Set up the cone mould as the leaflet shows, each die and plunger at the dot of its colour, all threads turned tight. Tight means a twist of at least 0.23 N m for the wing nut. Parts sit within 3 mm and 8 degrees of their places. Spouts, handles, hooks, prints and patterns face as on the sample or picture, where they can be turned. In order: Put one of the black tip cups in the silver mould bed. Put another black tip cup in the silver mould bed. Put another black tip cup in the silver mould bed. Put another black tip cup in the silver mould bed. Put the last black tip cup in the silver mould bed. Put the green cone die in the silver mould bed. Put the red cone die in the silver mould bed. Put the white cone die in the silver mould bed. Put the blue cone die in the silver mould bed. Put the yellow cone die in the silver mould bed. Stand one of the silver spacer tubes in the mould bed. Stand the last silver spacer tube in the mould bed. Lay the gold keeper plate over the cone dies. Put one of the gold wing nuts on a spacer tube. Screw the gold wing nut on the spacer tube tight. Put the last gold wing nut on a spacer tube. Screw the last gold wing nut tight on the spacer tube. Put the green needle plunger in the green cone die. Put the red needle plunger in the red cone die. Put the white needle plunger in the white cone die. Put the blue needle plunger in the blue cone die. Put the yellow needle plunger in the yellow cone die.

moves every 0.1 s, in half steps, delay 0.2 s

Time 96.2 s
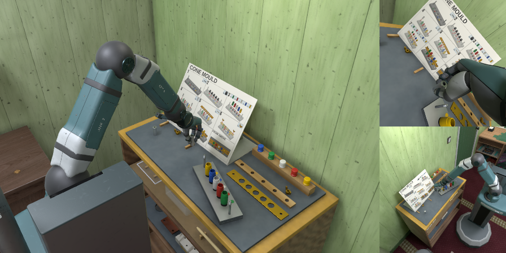C537 R505732530500600500564500577008t516533624i524558625m506556624e455610463

R524510476
Rt500513496i498491497m500495498
hold
R500500500
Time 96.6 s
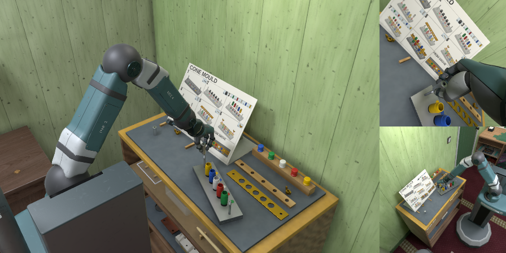C537 R512734523500600500570500572008t516533624i524558625m506556624e458611461

R500500500500502500500
R501504497507510502500
R503508495512518505500
R501510497510514505500
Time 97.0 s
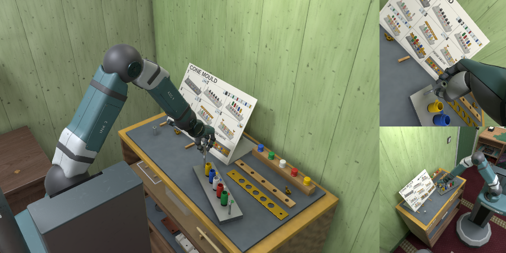C537 R513734523500600501570500571009t515533624i524557626m506556625e459611461

R502510499
R500512500
R500510500
hold
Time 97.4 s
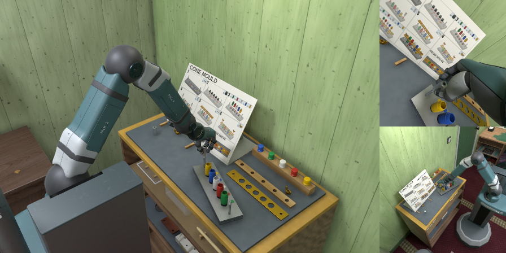C537 R513736522497600506576498565009t515533624i524557626m506556625e460612462

hold
hold
R500518500
R500538500
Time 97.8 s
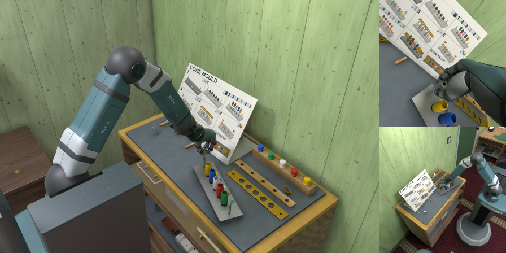C537 R513737522497600506576498565009t515533624i524557626m506556625e460612462

R500550500
R500550500
R499546498
R499540498
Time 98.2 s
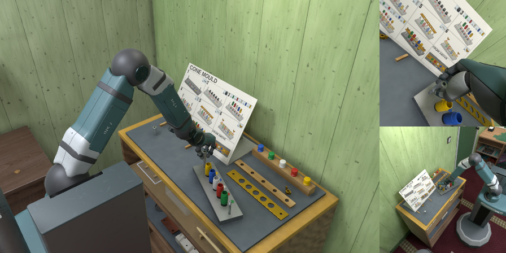C537 R513744522497600506576498565009t515533624i524557626m506556625e464618466

R500526500
hold
hold
hold
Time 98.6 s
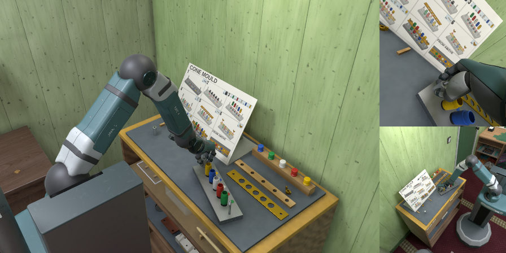C537 R513751522497600506576498565009t515533624i524557626m506556625e466621468

R502502499t500507498i499495498m500497499
Rt500499500i500499500m500499500
R500502500t500498500i500502500m500502500
Rt500496500i500505500m500504500
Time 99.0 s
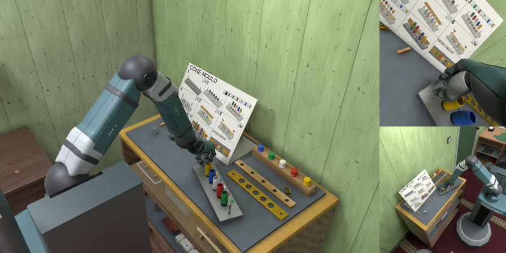C537 R513751522497600506576498565009t515533624i524557626m506556625e466622468

Rt500493500i501511500m500512500
R500498500t500492500i500510500m500512500
R499488498t500497500i500506500m500508500
R499476498m501502500
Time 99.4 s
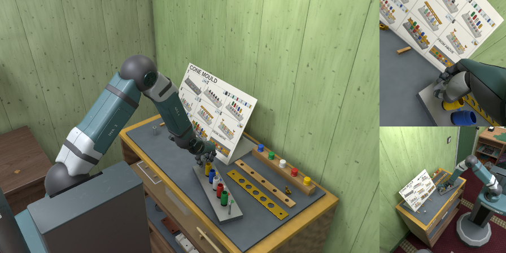C537 R513752522497600506576498565018t515528624i524563626m506561625e466622469

R500454500
R497438503
R483440518500494500500
R466452538500488500500
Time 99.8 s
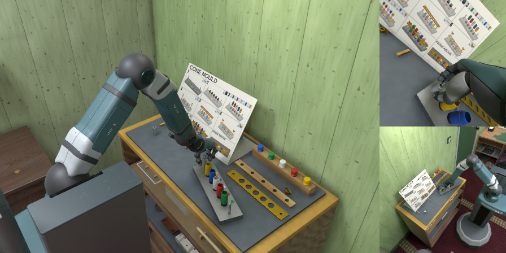C537 R513745522497600506576498565028t515525624i524569626m507568625e463616465

R446474563497480499500
R432492578497476499500
R422502585497474499500
R420506588497474499500
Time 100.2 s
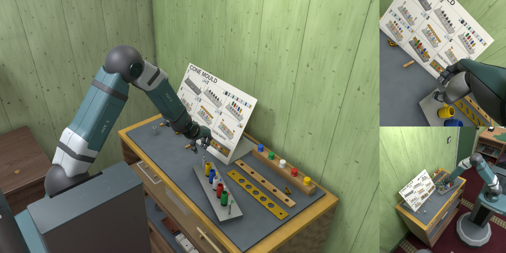C537 R505737531498600505569498573028t515525624i524569626m507568625e456613467

R418510586497474499500
R418510586499474498500
R419510588499476498500
R420512588499476498500
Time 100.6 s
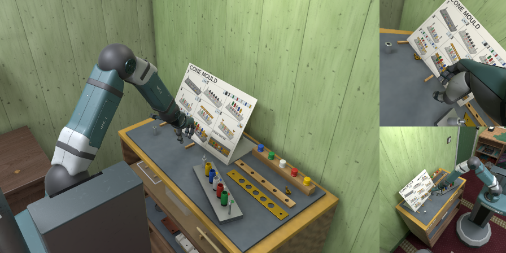C537 R489738548498600502554499584028t515525624i524569626m507568625e450617475

R420516586497476499500
R420518586499478498500
R421518583499480498500
R424522578499480498500
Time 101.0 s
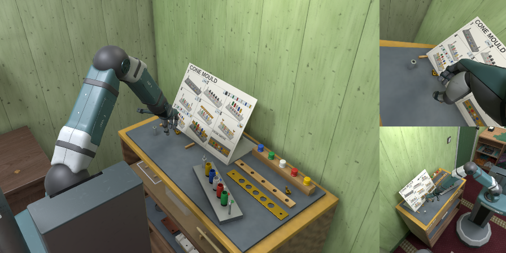C537 R473741566499600501538500592028t515525624i524569626m507568625e444623484

R442524562499484498500
R459522542500490500500
R479512521
R490504507502498499500
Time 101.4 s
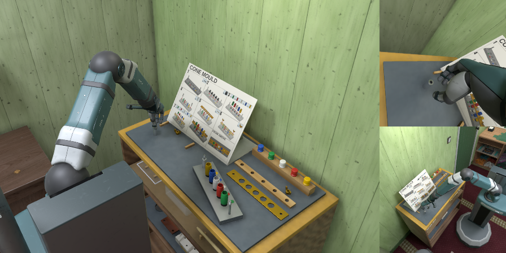C537 R460746580500600499526500596028t515525624i524569626m507568625e439631492

hold
hold
R500520500
R500538500t500504501i500494500m500495501
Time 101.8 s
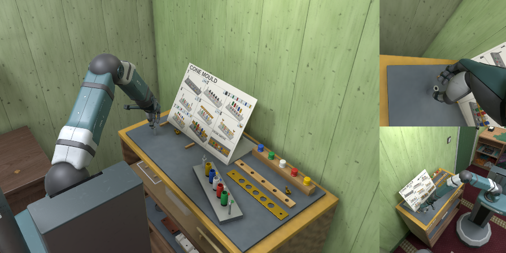C537 R458747582500600500525500597028t515525624i524569626m507568625e439632492

R500548500
R500542500t500504500i500494500m500495500
R502528499t500505500i499494500m500494500
Rt500505500i500494500m500494500
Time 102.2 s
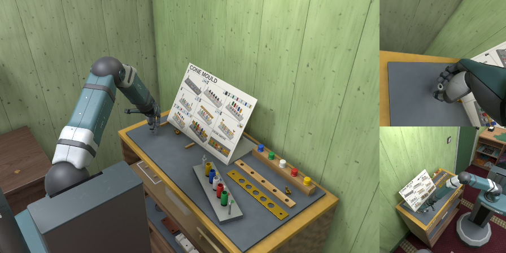C537 R458754582500600500525500597021t515528625i524564626m507564626e439637495

R500500500i500494500m500494500
Rt500505500m500493500
Rt500503499i499498499m500498499
R501498497t501509497i499496498m499497497
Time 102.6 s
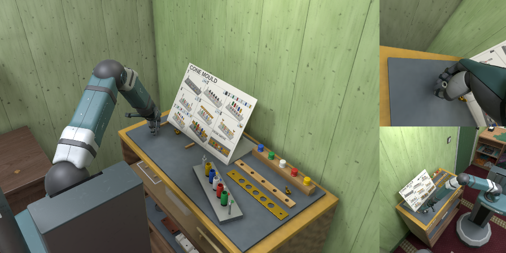C537 R458757582500600500525500597011t515532625i524558626m507558626e440638496

R508488487500502500500t501514495i498494497m499495496
R518474471500506500500t501513496i499494498
R534468448500510500500t500511497
R546470425500512500500
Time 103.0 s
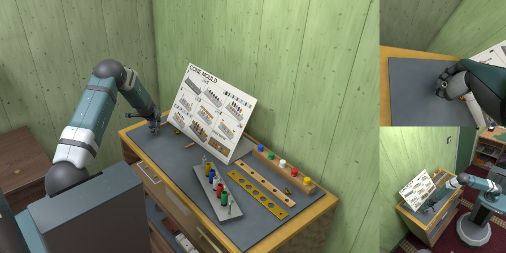C537 R459755580500600500526500597008t516534624i524557625m506557625e440635494

R555474414500514500500i498493498
R556476411498516501500t501513496m500494498
R557478409498516501500t501515495i498492497m500493497
R559480408498518501500
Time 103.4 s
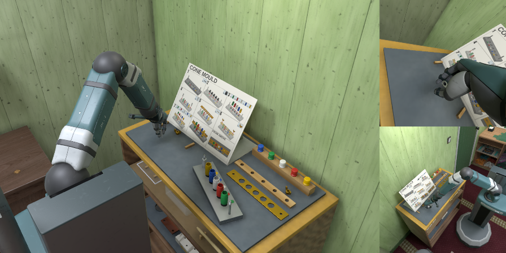C537 R469749565500600501534499594008t515534624i524557626m506557625e445625486

R559482408500518500500
R559482408500518500500
R559482408498520501500
R561482406498520501500
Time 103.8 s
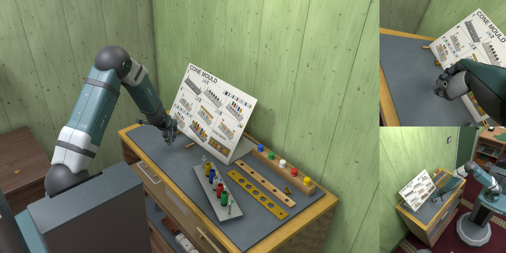C537 R480745546500600501546499589008t515534624i524557625m506557625e449617476

R561482406498520501500
R561482408500522500500
R561482408500522500500
R561484406500524500500
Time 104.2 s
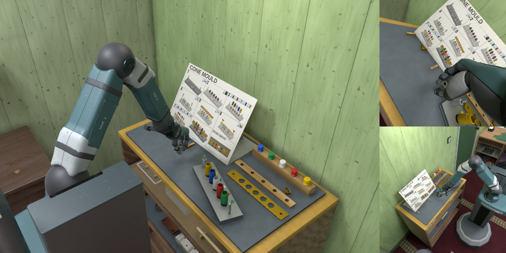C537 R492741528500600500559500581008t515534624i524557625m506557625e454611466

R561486406498524501500
R561484406498524501500
R561484406499524498500
R561486406499526498500
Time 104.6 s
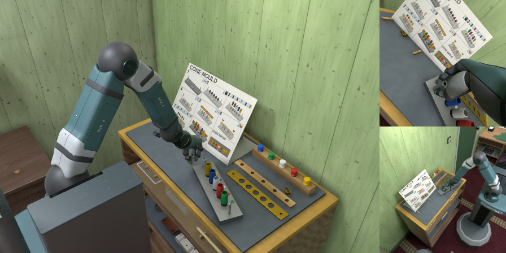C537 R504738509499600500572500570008t515534624i524557625m506557625e457607456

R561486406500526500500
R562488403498526501500
R562488403498526501500
R560488404500526500500
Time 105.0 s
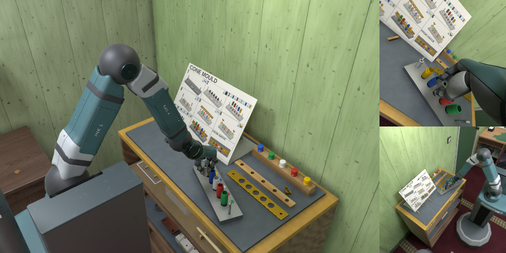C537 R516735491500600501583500555008t515534624i524557625m506557625e460605447

R559490406499526498500
R556494409499524498500
R546500427498518501500
R532506448498512501500
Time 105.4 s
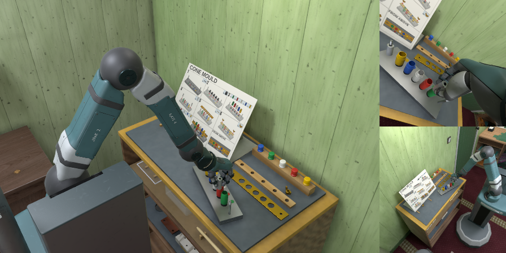C537 R527733472500600501592500539008t515534624i524557625m506557625e463604439

R516506472500506500500
R507502487
Rt500515495
R501500497500500500500
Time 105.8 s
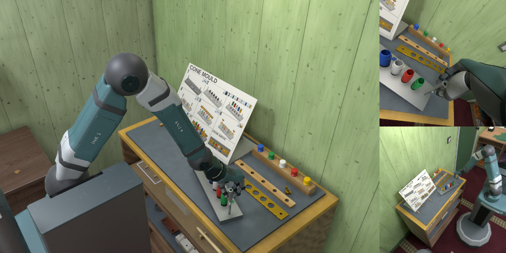C537 R533734464500600500595500531008t515534624i524557625m506557625e465605437

hold
hold
hold
R499504498503504497500
